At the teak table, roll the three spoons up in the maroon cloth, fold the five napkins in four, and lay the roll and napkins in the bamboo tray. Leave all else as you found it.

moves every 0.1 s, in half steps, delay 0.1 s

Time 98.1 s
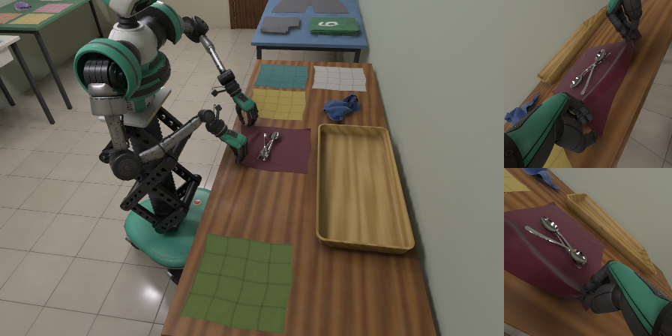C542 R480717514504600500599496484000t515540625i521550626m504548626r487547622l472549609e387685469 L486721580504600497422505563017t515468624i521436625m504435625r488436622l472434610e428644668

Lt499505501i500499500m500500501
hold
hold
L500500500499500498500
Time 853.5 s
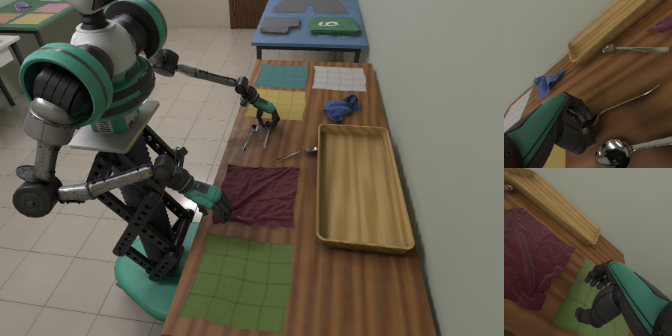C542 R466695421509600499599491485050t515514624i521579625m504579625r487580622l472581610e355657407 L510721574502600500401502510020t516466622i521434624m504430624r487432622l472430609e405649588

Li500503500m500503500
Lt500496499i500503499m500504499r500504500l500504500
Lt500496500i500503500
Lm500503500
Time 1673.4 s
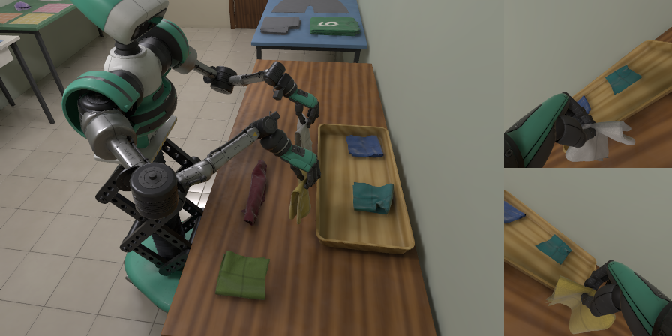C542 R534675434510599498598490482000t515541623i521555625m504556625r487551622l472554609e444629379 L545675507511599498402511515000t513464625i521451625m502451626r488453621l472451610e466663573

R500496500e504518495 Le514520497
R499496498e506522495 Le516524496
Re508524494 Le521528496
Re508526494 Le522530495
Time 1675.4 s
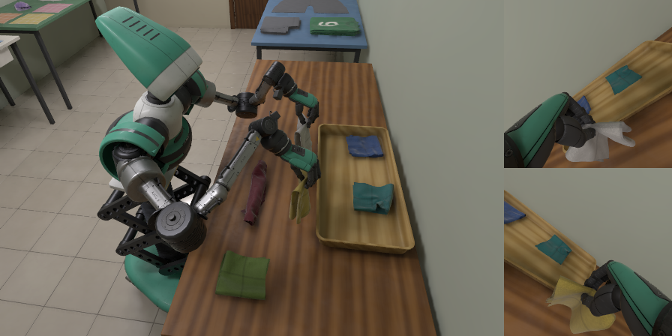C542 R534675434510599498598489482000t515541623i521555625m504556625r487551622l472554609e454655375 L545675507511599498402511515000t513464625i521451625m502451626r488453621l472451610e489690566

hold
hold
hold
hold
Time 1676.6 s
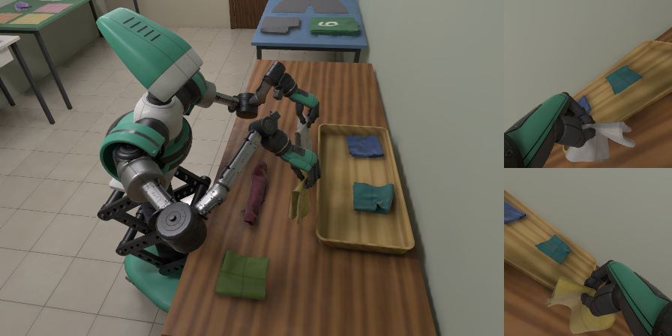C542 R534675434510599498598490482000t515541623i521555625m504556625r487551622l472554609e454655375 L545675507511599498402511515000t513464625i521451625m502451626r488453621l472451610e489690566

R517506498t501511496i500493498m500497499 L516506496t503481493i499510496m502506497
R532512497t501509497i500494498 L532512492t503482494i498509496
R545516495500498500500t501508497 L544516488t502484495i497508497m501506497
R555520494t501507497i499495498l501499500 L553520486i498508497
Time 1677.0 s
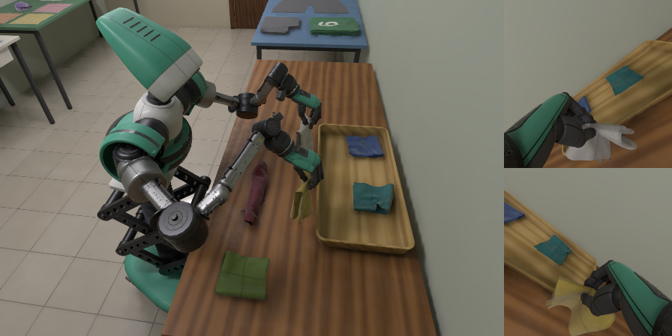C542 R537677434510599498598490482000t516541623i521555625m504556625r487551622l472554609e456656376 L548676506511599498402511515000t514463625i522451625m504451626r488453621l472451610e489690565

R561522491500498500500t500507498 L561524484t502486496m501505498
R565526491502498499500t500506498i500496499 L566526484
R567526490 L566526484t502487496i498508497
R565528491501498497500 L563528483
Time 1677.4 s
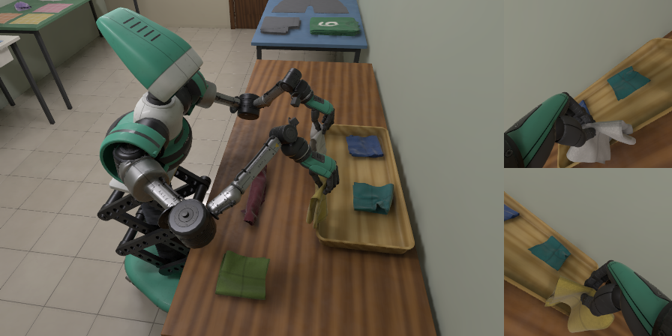C542 R549681432509600498598490483000t515540623i521555625m504555625r487551622l473553609e460658380 L560681503510599498402510515000t514463625i522450626m504451626r488453621l472451610e491689561

R561526491499498498500m500498500r500499500e524504524 L560528485
R551526494e520502521 L548526488
R540522495 L538524491
R528522497 L526522493
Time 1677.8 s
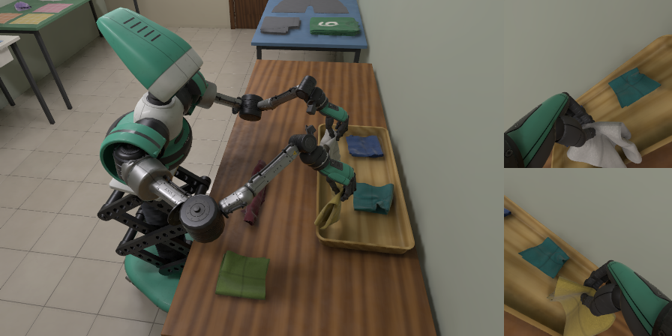C542 R561687431509600499598490484000t515540623i521555625m504555625r487551622l473553609e465659385 L572686500510600498402510515000t513463625i521450626m504451626r488453621l472451610e493687557

R519520497 L518522495
R512520498 L512520498500500500500
R511520499 L511520499
R510520497 L511520499
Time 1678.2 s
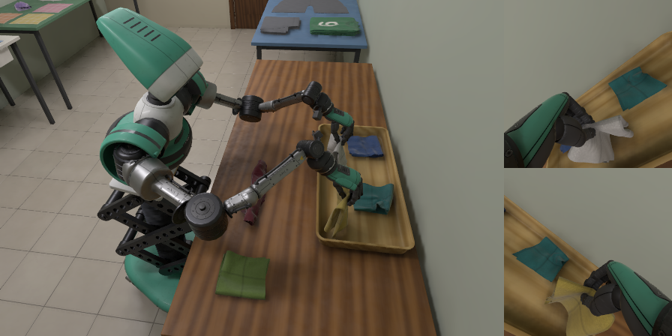C542 R566691430510599499598490484000t515540623i521555625m504555625r487550622l473553609e467661388 L576691499510599498402510515000t513463625i521450626m504451626r488453621l472451610e493687555

R510520497 L510520497
R510520497 L510520497
R511520499 L511520499
R515520499 L515522499i500508497
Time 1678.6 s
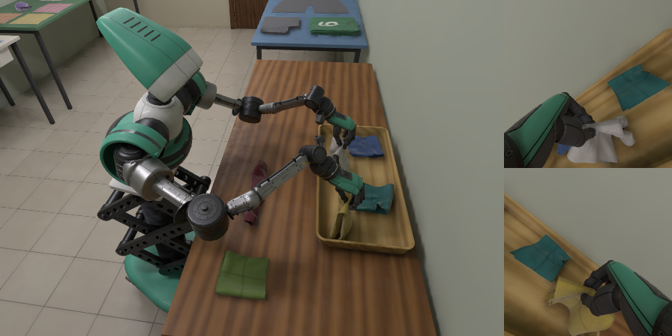C542 R568695430510599499598490484000t515540623i521555625m504555625r487550622l473553609e468662389 L579695499510599498402510515000t513463625i521450626m504451626r488453621l472451610e493688554

R521520498 L521522498499500498500
R525522496501500497500 L527522495
R529524494 L529524496500500496500t502487496
R531524495498498496500 L529524494
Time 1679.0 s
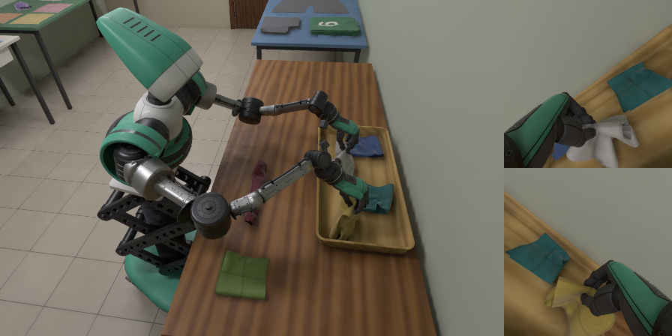C542 R572699429510599499598490484000t516540623i521555625m504555625r487550622l473553609e469664391 L583700499510599498402510515000t514464625i522451625m504451627r488453621l472451610e493689553

R531524495498500496500 L529524494500500496500
R527520495500500496500 L529520494
R525518496500500496500 L526516498
R519512497 L519510497499500498500
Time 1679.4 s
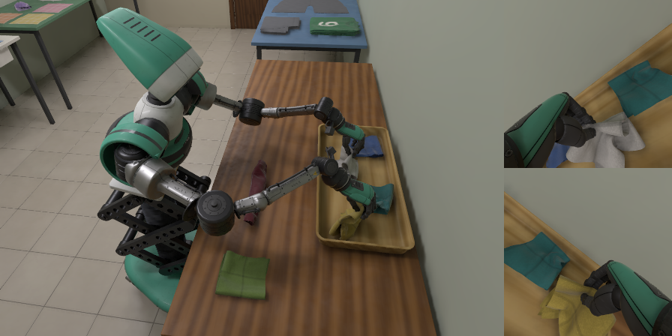C542 R578704428512599498598488485000t516540623i521555625m504555625r487550622l473553609e472666395 L589704497512599498402513515000t514464625i522451625m504451627r488453621l472451610e494688550

R512508498 L512508498498500496500
hold
hold
hold
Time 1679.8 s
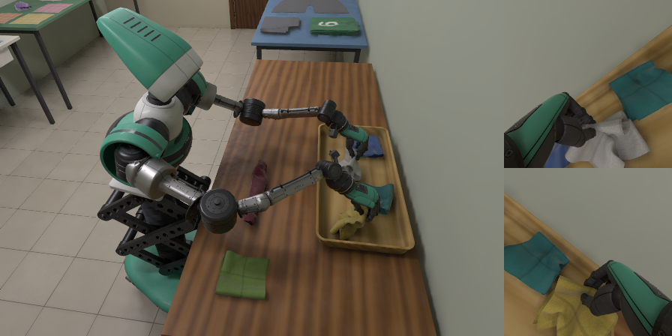C542 R581706428513599498598486485000t516540623i521555625m504555625r487550622l473553609e473667397 L592706497514599497402514515000t514464625i522451625m504451627r488453621l472451610e494687548

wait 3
R499498498
hold
hold
R500500500
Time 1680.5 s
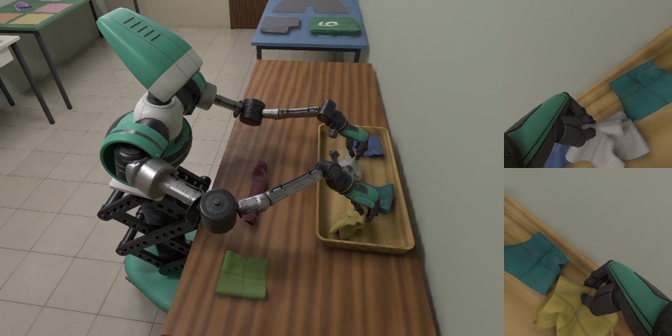C542 R581706427514599498598486485000t515540623i521555625m504555625r487550622l473553609e473667397 L592706497514599497402514515000t514464625i522451625m504451627r488453621l472451610e494687548

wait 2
R502500499 L502500499
R504500498 L504500500
R508500498 L509502500
R512502496499500498500 L513504500
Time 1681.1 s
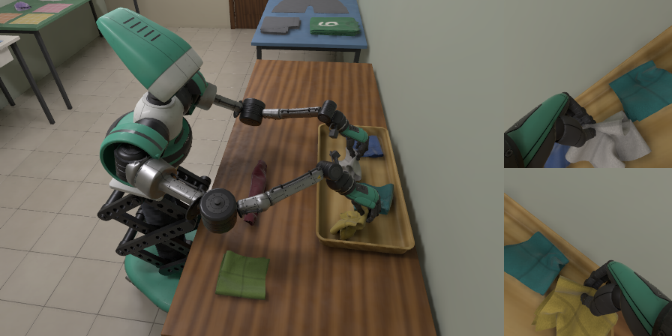C542 R582707427514599498598486485000t516540623i521555625m504555625r487550622l473553609e473667397 L593706497514599497402514515000t514464625i522451625m504451627r488453621l472451610e494687548

R515504494 L516504501
R516504492 L518504500501500497500
R517504493501500497500 L520504499
R519504493 L522506500500500496500
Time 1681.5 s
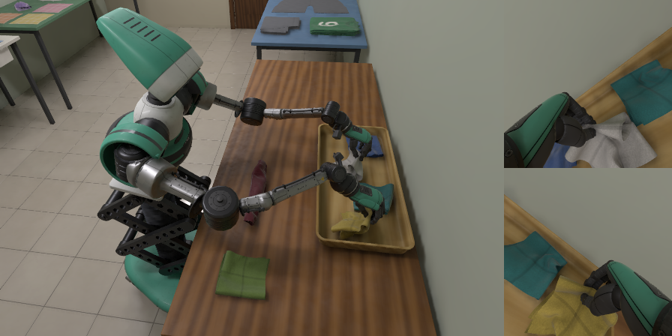C542 R585707426514599498598486485000t515540623i521555625m504555625r487550622l473553609e474667400 L596708497515599498402515515000t514464625i522451625m504451627r488453621l472451610e495685546

R519506493498500496500 L522506500
R520506494498500496500 L522506500
R518506495 L520504499499500498500
R516506496501500497500 L516506501
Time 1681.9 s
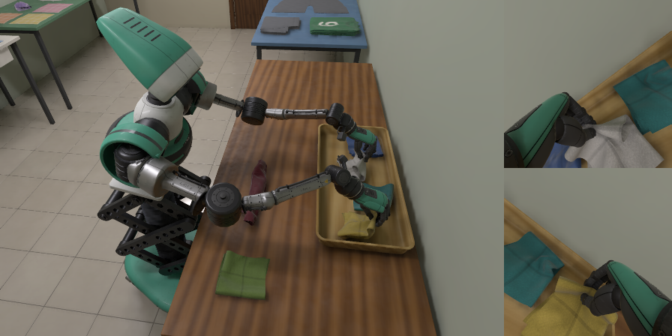C542 R589709424516599498597483485000t516540623i521555625m504555625r487550622l473553609e476667403 L601709497516599498402516515000t514464625i522451625m504451627r488453621l472451610e496683543

R514506497 L513506500500500496500
R512506496 L512508498
R512508498498500496500 L512510496
R513508495 L512510498498500496500
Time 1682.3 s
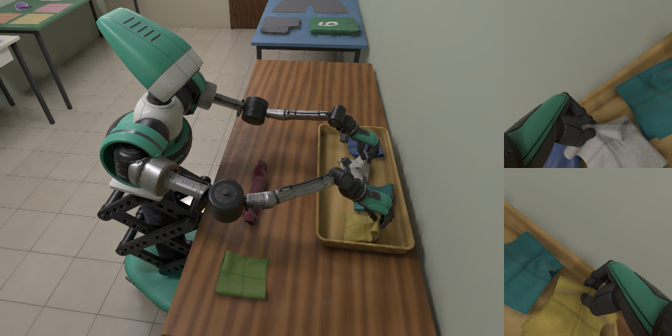C542 R592710424517599498597483485000t516540623i521555625m504555625r487550622l473553609e477667406 L604711497518598497403518515000t514464625i522451625m504451627r488453621l472451610e497681541

R512512498498500496500 L512510498
R512510498 L511508499
R510508497501500497500 L510506497501500497500
R508506498501500497500 L508508498
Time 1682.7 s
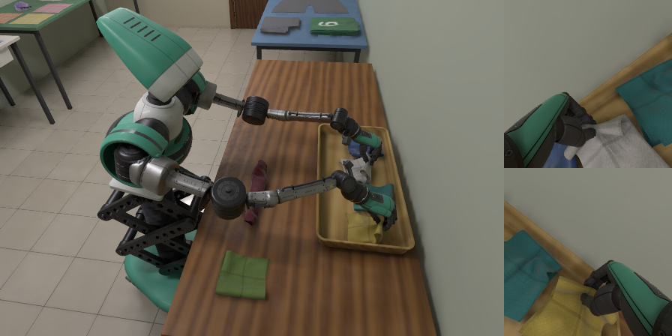C542 R595713423519598497597481485000t516540623i521555625m504555625r487550622l473553609e479667409 L606713496519598497403519515000t514464625i522451625m504451627r488453621l472451610e497680539

R506506499 L506506499
L504504500499500498500
R502502499
hold
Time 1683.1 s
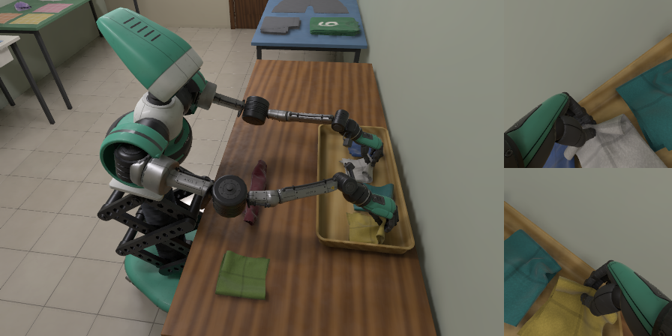C542 R596714423520598497597480485000t516540623i521555625m504555625r487550622l473553609e479668411 L608714496520598497403521515000t514464625i522451625m504451627r488453621l472451610e498679538

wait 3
R500500500 L500502500
R502502499499500498500 L503504501
R504506500 L504506500
R506510499 L506506499499500498500
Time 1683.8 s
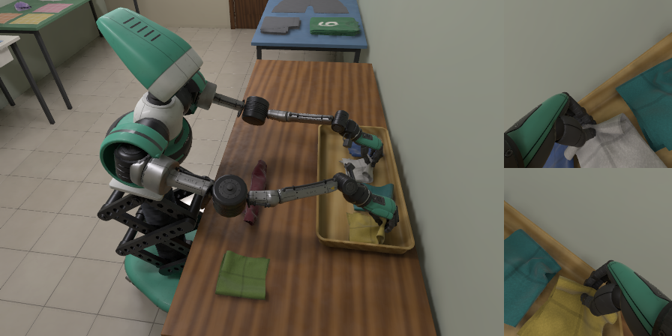C542 R596714423521598497597479485000t515540623i521555625m504555625r487550622l473553609e479668412 L608714496520598497403521515000t514464625i522451625m504451627r488453621l472451610e498679538

R508512498499500498500 L507510496
R508512498 L510512497501500497500
R509512500501500497500 L510510497501500497500
R510510497501502497500 L511510499500500496500
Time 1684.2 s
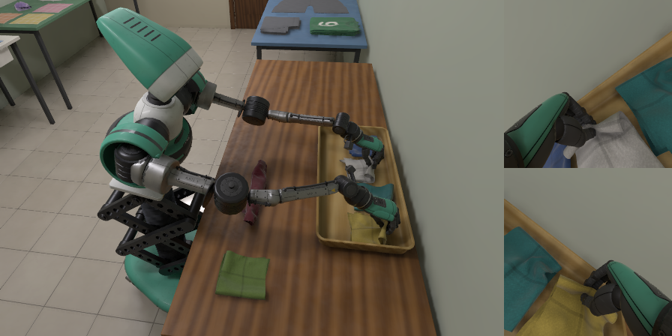C542 R598717423521598497597478485000t515540623i521555625m504555625r487550622l473553609e480668415 L610716496521598496404522515000t514464625i522451625m504451627r488453621l472451610e498678536

R510508497498502496500 L510508497
R508504498498500496500t500505499 L508506498498500496500
R506502499500500496500t500503499i499497499m500499499r500502500l499501500 L508500498498500496500t502490497i498503499m500502498r500498501l500497500
R506500499500500496500t500498501i500501500m500502500r500506500l499506500 L507500501500500496500t501493498i499499499m500499498r500496501l499495500
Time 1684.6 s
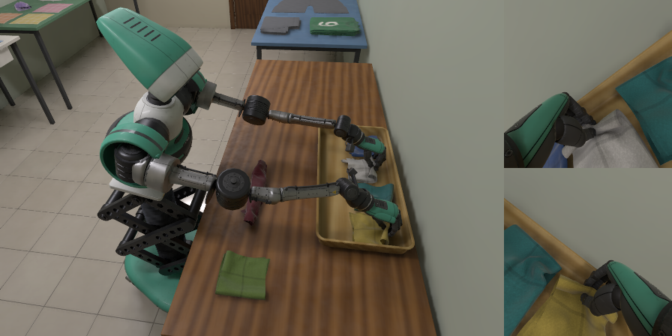C542 R600718422523597496596476485000t515540623i521555625m504555625r487550622l473553609e481668419 L612718495524597496404524515000t514464625i522451625m504451627r488453621l472451610e498676533

R506498499499500494500t500494501i500504500m500504500r500508500l500507500 L506498499499500494500t501501499i499489501m500491499r500492500l499490501
R506496499498500492500r500507500 L506498499498500492500t502496499i500496499m500496499r500495500l500495500
R506496499498500492500t500492500i500506500m500506500r500508500l500507500 L506498499498500492500t502502500i500489500m500492500r500492500l500493500
R506496499498500492500t500497500i500502500m500502500r500503500l500504500 L506496499500500491500t501501500i500497499m500498500r500496500l501497499
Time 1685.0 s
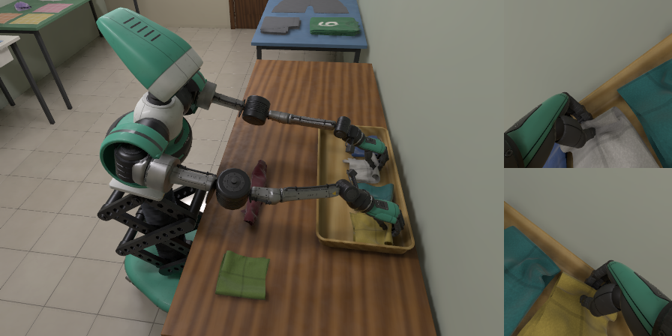C542 R601718422527596496595472485007t515536624i521558625m504558625r487558622l472559609e481669419 L613718495527596495405528515003t514463624i521445626m504445625r488447621l472443610e498676533

R504496500500500491500t500494500i500506500m500506500r500506500l500507500 L504496500500500491500t500507500i500493500m500493500r500491500l501492500
R504496500499500489500t500497500i500503500m500502500r500503500l500504500 L504496500499500489500t500503500i499500500m500498500r500497500l501497500
R504496500498498492500t500494500i500506500m500506500r500506500l500507500 L504496500498498492500t500507500i500494500m500493500r500493500l500493500
R504496500499500494500t500498500i500502500m500502500r500502500l500502500 L502498499499500494500t500502500i500498500m500498500r500498500l500498500
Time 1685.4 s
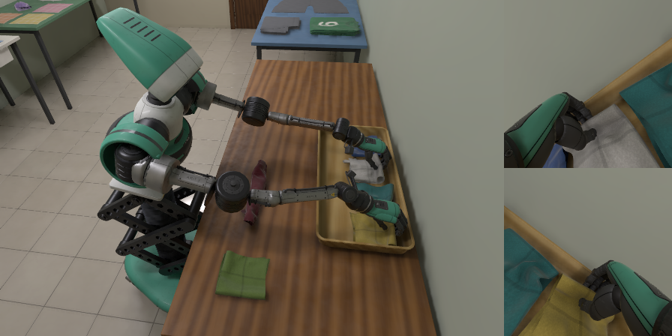C542 R603718422533594495593467485018t515530624i521563625m504564625r487564622l472566609e480670417 L615717495533594495407534515013t515467624i521439625m504439625r488439622l473437610e498678534

R502496499500500496500t500494500i500506500m500506500r500506500l500506500 L504494498500500496500t500507500i500493500m500493500r500493500l500493500
R500498500500500496500 L502498499500500496500t500507500i500493500m500493500r500493500l500493500
Lt500507500
L498500501
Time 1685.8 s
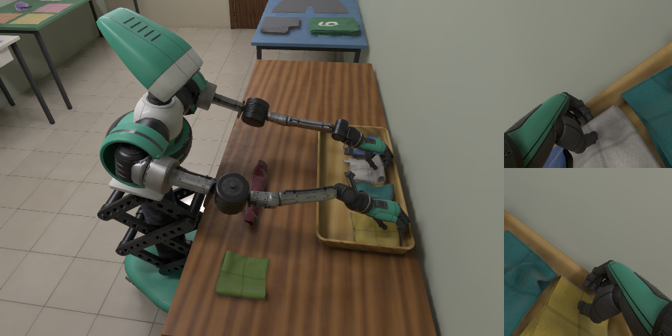C542 R603717422537593495592463486029t515525624i521569625m504569625r487570622l472572609e480671416 L616717495537593494408537514025t515473624i521433625m504433625r488433622l473431610e497679535

hold
hold
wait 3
L499498498
hold
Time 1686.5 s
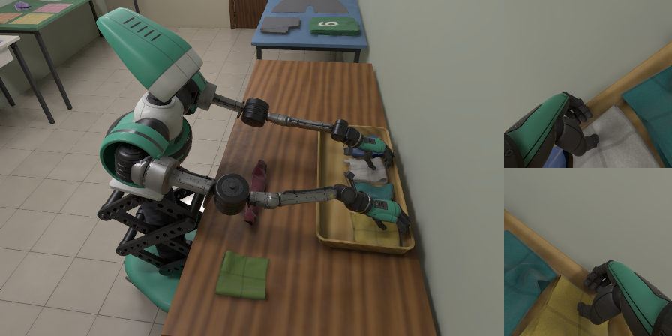C542 R603717422537593495592463486032t515523624i521570625m504570625r487571622l472573609e480671416 L615717495537593494408538514032t515477624i521430625m504430625r488430622l473427609e497680535

hold
hold
R498494501 L497494499
R496486500e501488488 L496486500501500502500
R493476499499500503500e499484485 L494478501
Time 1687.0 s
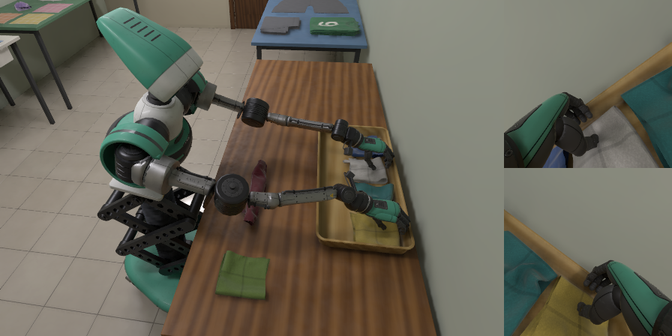C542 R603717422537593495592463486032t515523624i521570625m504570625r487571622l472573609e480671416 L615716494537593494408537514032t515477624i521430625m504430625r488430622l473427609e497680535

R492468497500500504500e497484481 L492470502499500503500
R489468501e497488477 L489470501500500504500
R489468501502500504500t500499500i500501500m500501500r500501500l500501500e494488476 L488468502501500506500r500499500l500499500
R482468500501500506500 L483466502501500506500
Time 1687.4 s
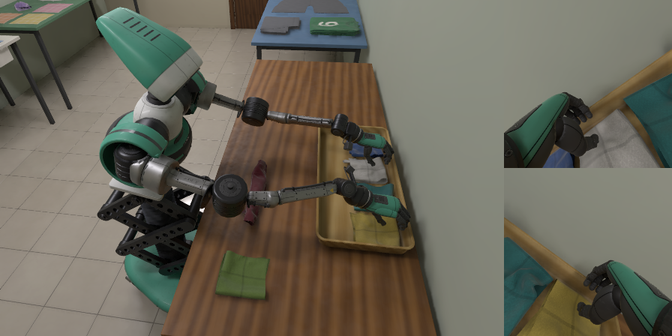C542 R602711422535593495592465486032t515523624i521570625m504570625r487571622l472573609e479668412 L614711495535594495407535514032t515477624i521430625m504430625r488430622l473427609e497680537

R475468500502500508500t500498500i500502500m500502500r500502500l500502500 L476470506501500506500t500501500i500499500m500499500
R464468501502500508500 L467470510501500506500
R455468501503500510500t500498500i500502500m501502500r500502500l500502500 L459466512500500509500t500501500i500499500m500499500r500499500l500499500e496514540
R445468499502500512500 L448466516501500511500
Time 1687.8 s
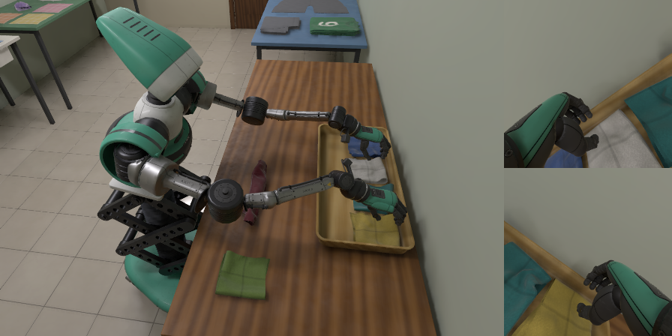C542 R596705422530595496594469485035t515522624i521572625m504572625r487573622l472575609e477666405 L608705496531595495406531514033t515477624i521429625m504429625r488429622l472427609e497681541

R439466500502500512500t500498500i500502500m500502500r500502500l500502500 L441464517502500512500t500501500i500499500m500499500
R430466500502500512500 L435466518502500512500
R426466500503500514500t500498500i500502500m500502500r500502500l500502500 L433464519502500512500t500501500i500499500m500499500r500499500l500499500
R425468499502500517500t500498500e469480453 L431466523502500512500
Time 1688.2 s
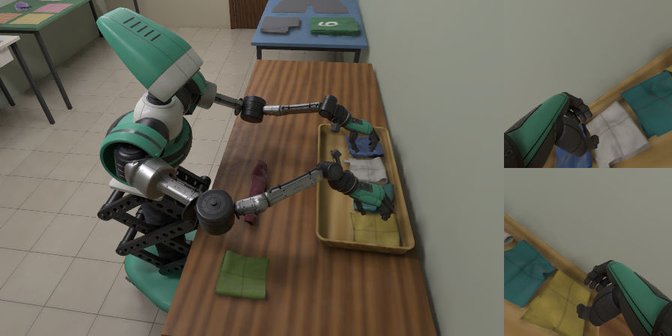C542 R583698422523597497596477485039t515520624i521574625m504574625r487575622l472577609e472664394 L596698499524597496404524514035t515478624i521428625m504428625r488428622l472426609e495685550

R426468500502500517500t500498500i500502500m500502500r500502500l500502500e470478459 L431466523503500514500t500501500i500499500m500499500l500499500
R426468500503500514500t500498500e469482462 L431472523503500514500
R428470500503500514500t500498500i500502500m500502500r500502500l500502500e469486467 L434470521502502512500t500501500i500499500m500499500r500499500l500499500
R434476499503500514500e474488471 L438474519502500512500
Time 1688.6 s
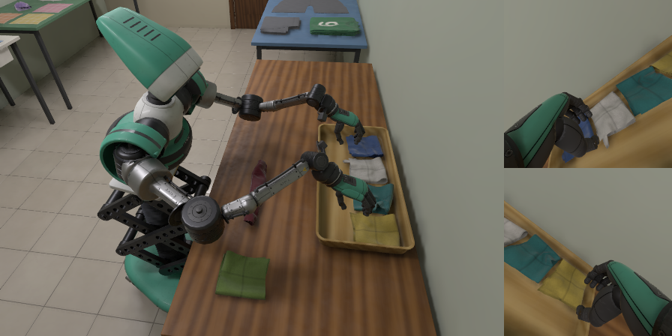C542 R568692422514599498598486484043t515518624i521576625m504576625r487577622l472579609e465661385 L582692504516599498402516514037t515479624i521427625m504427625r488427622l472425609e493687557

R439478500502500512500t500498500i500502500m500502500r500502500l500502500 L444476518502500512500t500501500i500499500m500499500r500499500l500499500
R448480500501500511500 L452480516501500511500
R457482500501500511500t500497500i500502500m500502500r500502500l500502500 L460482514500500509500t500501500i500499500r500499500l500499500
R469488501 L471488509
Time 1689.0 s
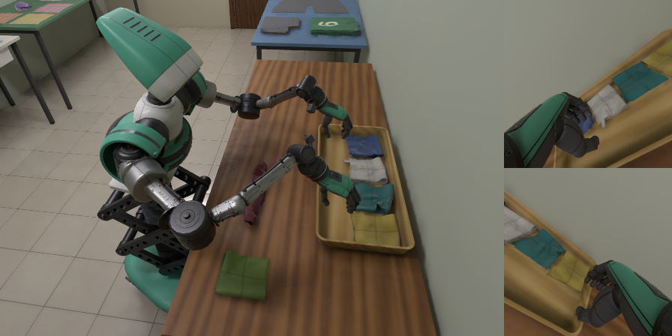C542 R556688422506600499599493484047t514516624i521578625m504578625r487579622l472581609e460659380 L571688507509600499402509515039t515480624i521426625m504426625r488426622l472424609e491688561

R480492501 L481492507500500504500
R491496500501500502500 L493496504
hold
R499500498501500502500
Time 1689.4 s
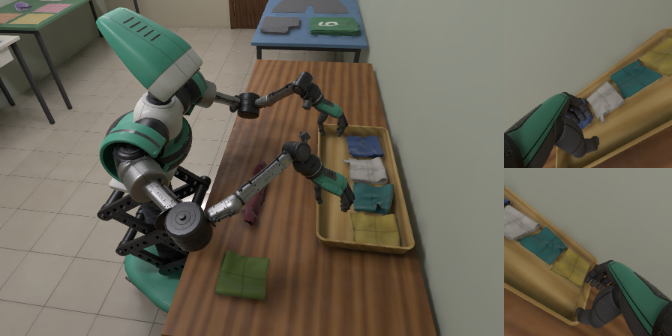C542 R552686422504600500599496484050t514514624i521579625m504579625r487580622l472582609e458658378 L567687508507600499401507515039t515480624i521426625m504426625r488425622l472423609e491688563

hold
hold
L498500501
R501502502 L500502500e496494505
Re496488502 Le492488506
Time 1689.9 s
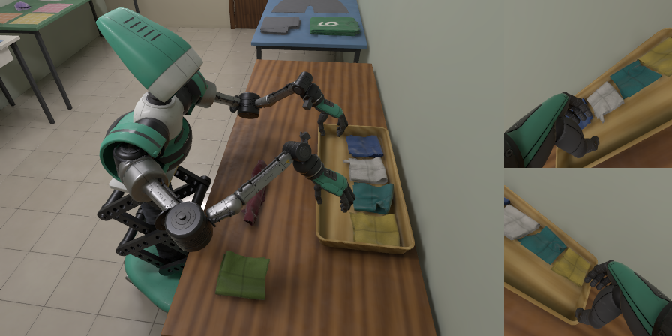C542 R552687422503600500599497484050t514514624i521579625m504579625r487580622l472582609e458658378 L567687508507600499401507515039t515480624i521426625m504426625r488425622l472423609e491688563

R498500501e493482504 Le488482504
R497502499e490480503 L498502501e484482504
Re491478505 Le481478503
Re490474507 Le479474504
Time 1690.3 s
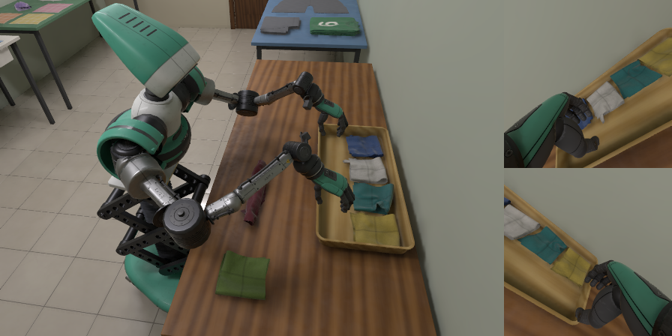C542 R552687422503600500599497484050t514514624i521579625m504579625r487580622l472582609e457655379 L567687508507600498401507515039t515480624i521426625m504426625r488425622l472423609e489685564

Re490470507 Le477470503
Re489468508 Le477468503
Re489468510 Le476466501
Re489466510 L497502499e476464501
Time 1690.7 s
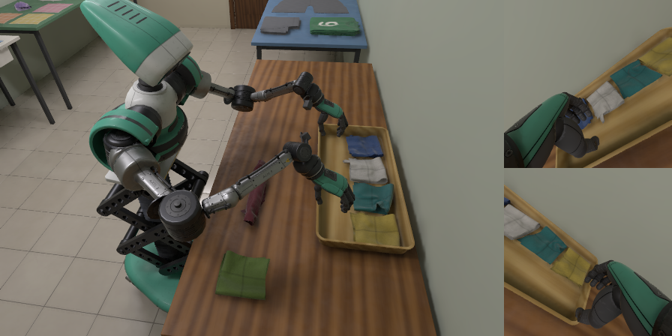C542 R552687422503600500599497484050t514514624i521579625m504579625r487580622l472582609e455649380 L567687508507600499401507515039t515480624i521426625m504426625r488425622l472423609e485679564

Re489464510 Le476462501
R498502501e490466512 Le478462500
Re492468511 Le479462499
Re492468511 Le481464499
